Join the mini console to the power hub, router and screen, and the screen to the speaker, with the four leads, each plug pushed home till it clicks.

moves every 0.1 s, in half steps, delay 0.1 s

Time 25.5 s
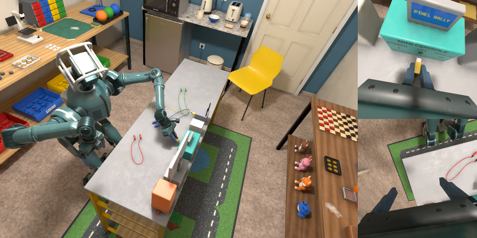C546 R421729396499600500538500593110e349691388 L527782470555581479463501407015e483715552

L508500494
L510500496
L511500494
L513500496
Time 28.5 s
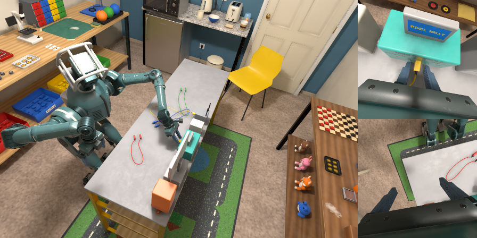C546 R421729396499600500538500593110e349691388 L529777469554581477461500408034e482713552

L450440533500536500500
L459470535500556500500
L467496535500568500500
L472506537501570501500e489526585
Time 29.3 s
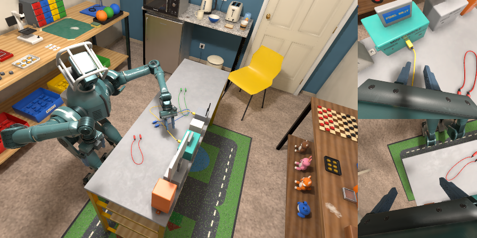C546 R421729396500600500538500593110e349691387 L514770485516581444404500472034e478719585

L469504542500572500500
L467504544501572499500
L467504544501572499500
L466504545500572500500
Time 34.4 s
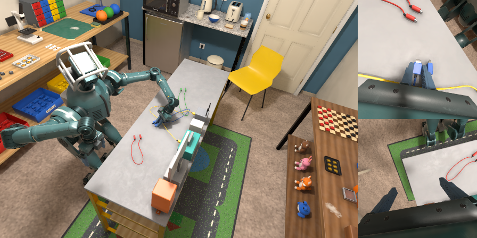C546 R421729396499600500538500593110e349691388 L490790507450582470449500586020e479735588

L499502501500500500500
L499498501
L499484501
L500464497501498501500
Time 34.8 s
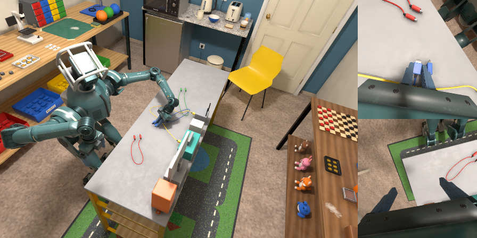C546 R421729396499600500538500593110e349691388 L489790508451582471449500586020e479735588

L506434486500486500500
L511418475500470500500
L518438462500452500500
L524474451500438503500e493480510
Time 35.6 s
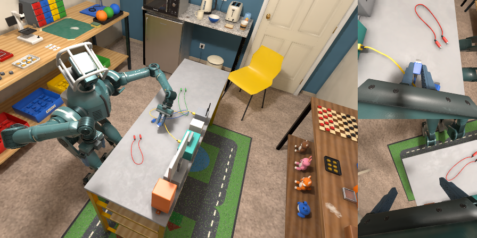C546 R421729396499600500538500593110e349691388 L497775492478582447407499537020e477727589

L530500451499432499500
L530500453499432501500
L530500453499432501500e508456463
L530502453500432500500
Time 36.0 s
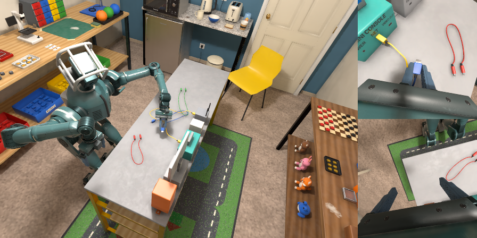C546 R421729396499600500538500593110e349691388 L503775482507581442401500488020e479720584

L530502456500432500500
L528502458500430500500
L528502460500430500500
L527502459500430500500
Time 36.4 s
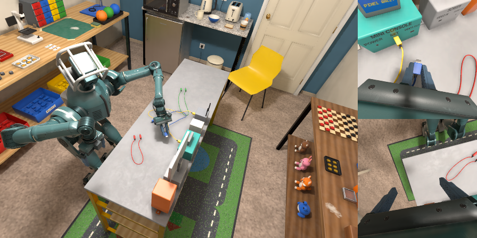C546 R421729396499600500538500593110e349691388 L509775473531581451415500447020e481714573

L531506458500432500500
L535510453500436500500
L538522453500452500500
L537530455497470500500
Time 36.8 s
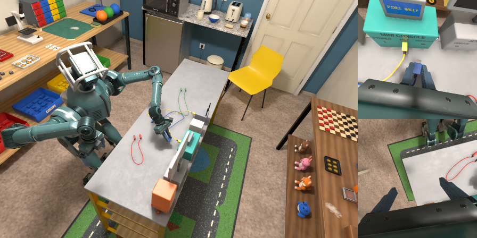C546 R421729396499600500538500593110e349691388 L516776464551581472451501413020e482711551

L530528467497486500500
L518518482500496500500
L510508493
hold
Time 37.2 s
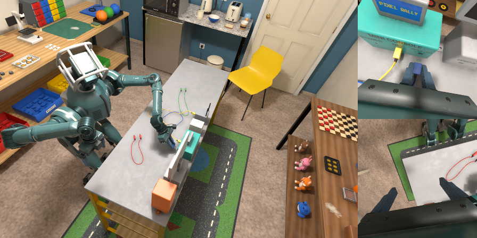C546 R421729396499600500538500593110e349691388 L522782456555581479463500407020e482716539

hold
hold
L504500499e499496496
L510498496e497496494
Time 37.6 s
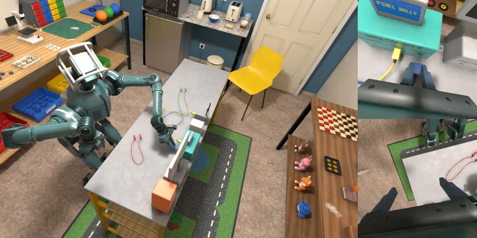C546 R421729396499600500538500593110e349691388 L523782456555581479463500407020e482716539

L511498494
L511498494
L511498494
L511500494
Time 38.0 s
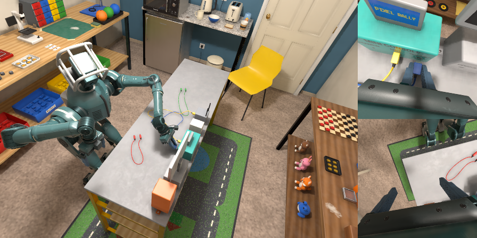C546 R421729396499600500538500593110e349691388 L525781455555581479463500407020e482716538

L511502494
L511502494
hold
hold
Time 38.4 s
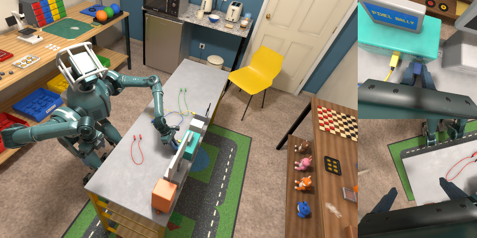C546 R421729396500600500538500593110e349691388 L526781454554581479463500407020e482717537

hold
L513502496
L517502494
L520504494
L521504493
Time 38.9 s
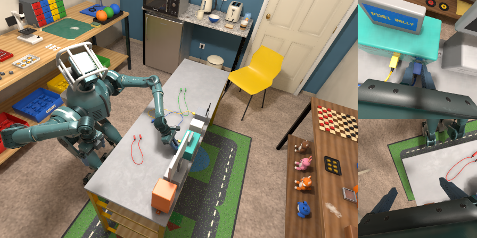C546 R421729396500600500538500593110e349691388 L527781454554582479463500407020e482718536

L517504494
hold
L507502499
L501500501
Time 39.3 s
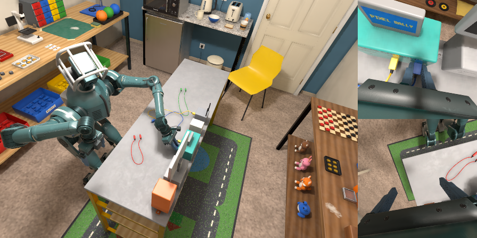C546 R421729396500600500538500593110e349691388 L528781454554582479463500407020e482718536

L499500501
hold
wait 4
L497500503
hold
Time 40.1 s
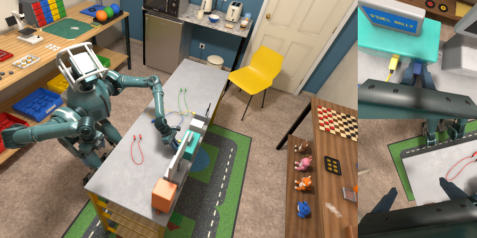C546 R421729396499600500538500593110e349691388 L528781454555581478463500407020e482718537

hold
L497500503500500500514
hold
hold
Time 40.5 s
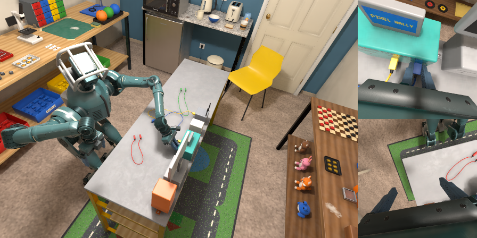C546 R421729396499600500538500593110e349691388 L528782454555581478463500407026e482718537

L501498501
L500496500
L492484503
L480468508500502500500
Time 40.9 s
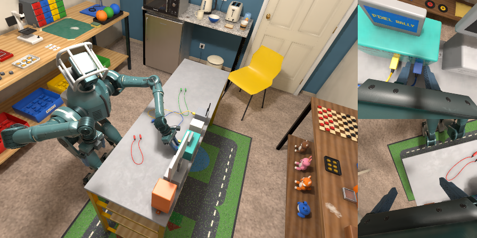C546 R421729396499600500538500593110e349691388 L527781454555581478463500407034e482717538

L465446521500510500500
L450434538501520501500
L453452555500540500500e499470598
L462484564500556500500e499492617
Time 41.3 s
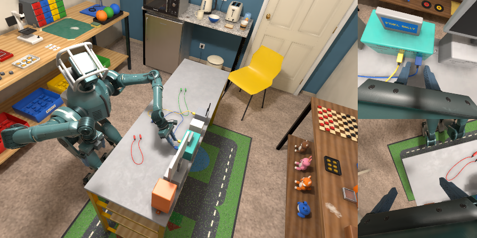C546 R421729396499600500538500593110e349691388 L519769460552581473453500412034e481709552

L467502569500564500500
L467504569501566501500
L466504571501566501500
L466504571500566500500
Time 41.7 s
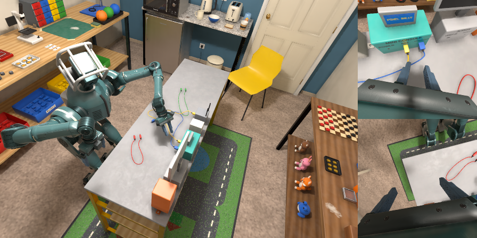C546 R421729396499600500538500593110e349691388 L512769475534581453418500442034e480714577

L465504572500566500500
L465504572500566500500
L465506575500568500500
L465506578501568501500
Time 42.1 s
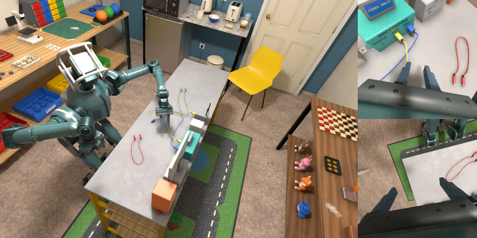C546 R421729396499600500538500593110e349691388 L504770491508581443401501487034e474723595

L465504578501566501500
L465504578500566500500e477516534
L465506581500566500500
L465508581500566500500
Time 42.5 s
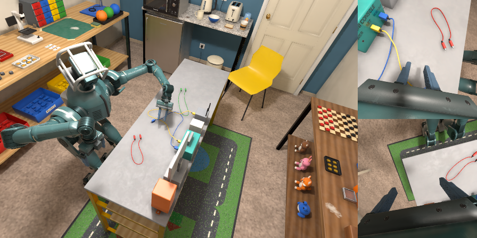C546 R421729396499600500538500593110e349691388 L497771508480582446406501535034e469728603

L465518572501562501500
L469530559501552501500
L477534534501532501500
L489534511501514499500
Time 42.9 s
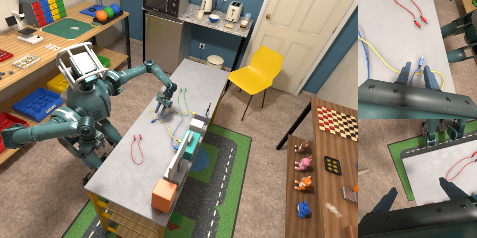C546 R421729396499600500538500593110e349691388 L490775522460582458428500569034e467731605

L496520501501504499500
L499508499
hold
hold
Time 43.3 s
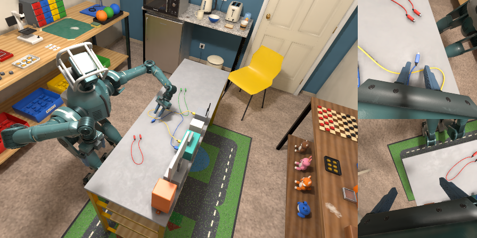C546 R421729396499600500538500593110e349691388 L489779522459582460430500572034e467731605

hold
hold
hold
L501500499
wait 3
L492504497494500494489
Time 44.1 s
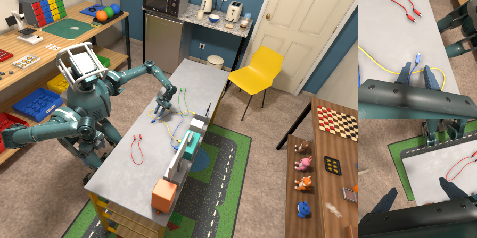C546 R421729396499600500538500593110e349691388 L489779522459582460430500571034e468731605

L480510492489502489500
L467516484480504480500
L460522480475504477500
L469526486480502483500
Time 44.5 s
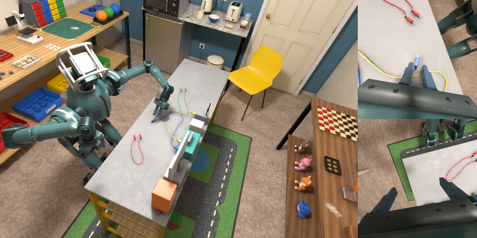C546 R421729396499600500538500593110e349691388 L484781519467581452432515572023e462734611

L486526494492500492500
L496522499497500497500
L500518500497500497500
L504512496490500490500
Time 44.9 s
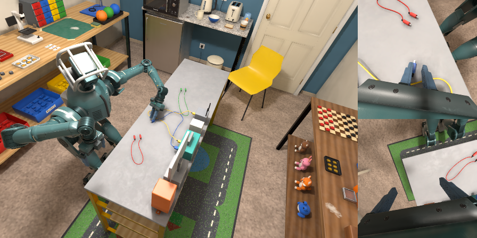C546 R421729396499600500538500593110e349691388 L481786518472579446434525571023e460735613

L507512493483500483500
L510514493482500482500
L508514494483500483500
L510514496490500490500
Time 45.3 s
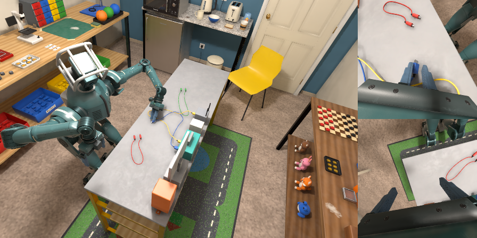C546 R421729396500600500538500593110e349691388 L483787516481575436438542567024e455737617

L508512497
hold
L504504499
hold
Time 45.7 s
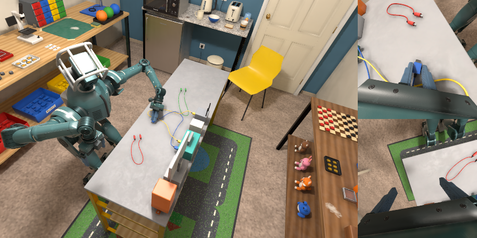C546 R421729396500600500538500593110e349691388 L483788516483573434439545565023e456737616

hold
L504502499499500499497
hold
L501502499503500503500
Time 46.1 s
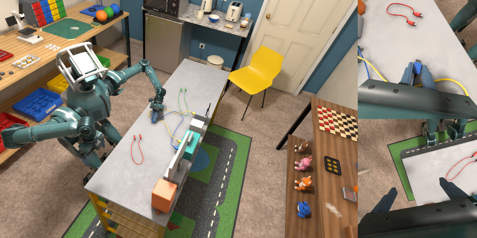C546 R421729396500600500538500593110e349691388 L484788516483573434439545565021e456737616

L501502499514500511497e523490483
L501504499523500520500
L501506499527500524496
L503508497527500527509
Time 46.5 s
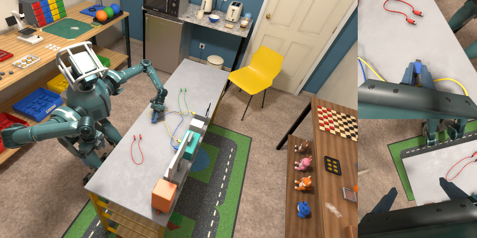C546 R421729396499600500538500593110e349690387 L484789515475578442436531570021e462736611

Re500502500 L503512497527500527500e542490455
L503512497525498523500e538490456
L500512497520500517500e528496466
L500512497513500510500e518496476
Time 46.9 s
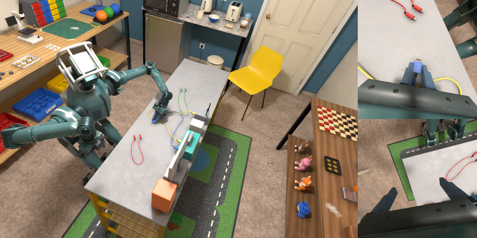C546 R421729396499600500538500593110e349691387 L485790515461582458432505573021e470734602

L500510497506500506500e510498487
hold
hold
L499508499500498500490
